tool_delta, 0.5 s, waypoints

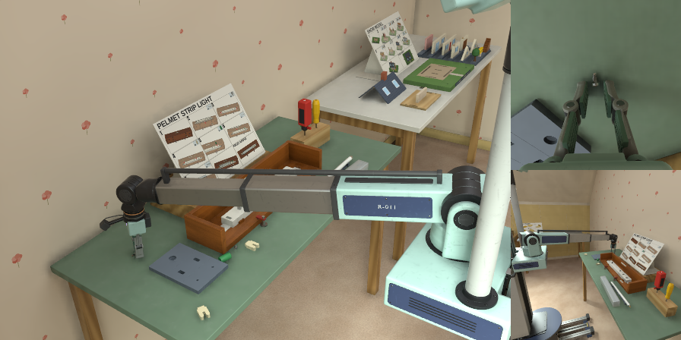R -433 1091 1395, -6 100 -2, -37 0 93, 22. Base. Camera 1107, -3 50 86, 100 5 0

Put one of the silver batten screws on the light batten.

R500500500500500500486 B500500500
